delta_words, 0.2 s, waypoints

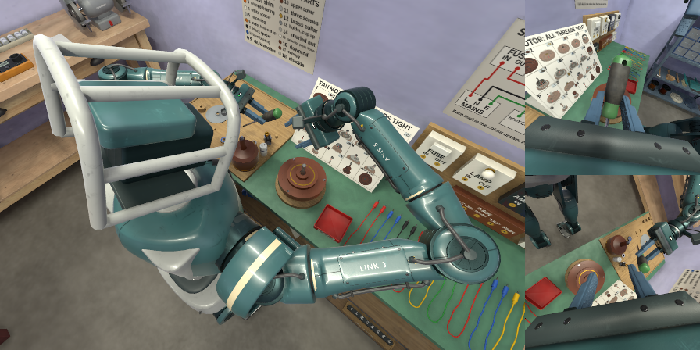R 73 520 442, -46 82 35, -43 -55 71, 55. L -14 626 610, 81 43 -39, -43 -1 -90, 30. Base. Camera 928, -3 85 52, 100 3 0

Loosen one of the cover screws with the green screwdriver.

R left 31 down 13 away 26 tipaway 7 ccw 6 tipright 2 L left 7 up 10 near 53 tipnear 3 cw 10 tipright 4 close 20 B500500500
